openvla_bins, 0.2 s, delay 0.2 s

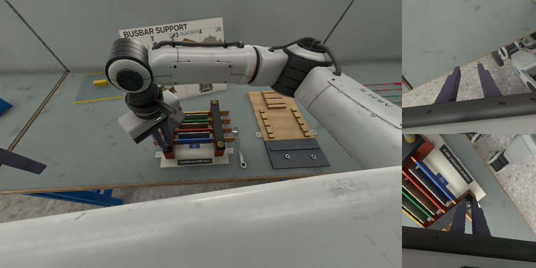R -109 33 435, 0 53 85, -71 60 -38, 12. L -420 76 339, 0 53 85, 97 22 -13, 41. Base. Camera 469, 0 -53 -85

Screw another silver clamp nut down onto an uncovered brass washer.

128 128 128 128 175 204 12 128 128 128 128 128 128 81 128 128 128
